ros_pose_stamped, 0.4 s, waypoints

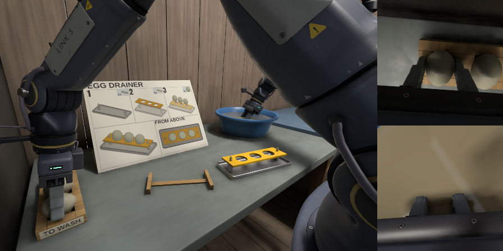R 632 -305 50, 25 43 -87, 87 -49 0, 31. L 468 482 39, 0 14 -99, 100 0 0, 44. Base. Camera 68 448 300, 77 -57 -28, -59 -81 1
right_pose: {position: {x: 0.6323, y: -0.3046, z: 0.0499}, orientation: {x: -0.834, y: -0.487, z: -0.225, w: 0.129}}
right_gripper: {position: 0.0311}
left_pose: {position: {x: 0.4683, y: 0.4816, z: 0.0394}, orientation: {x: -0.706, y: -0.705, z: -0.049, w: 0.048}}
left_gripper: {position: 0.0443}
base: {forward: 0.0000, left: 0.0000, turn_left: 0.000}

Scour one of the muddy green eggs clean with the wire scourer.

right_pose: {position: {x: 0.6324, y: -0.3047, z: 0.0498}, orientation: {x: -0.834, y: -0.487, z: -0.225, w: 0.130}}
right_gripper: {position: 0.0298}
left_pose: {position: {x: 0.4682, y: 0.4818, z: 0.0466}, orientation: {x: -0.706, y: -0.705, z: -0.049, w: 0.048}}
left_gripper: {position: 0.0393}
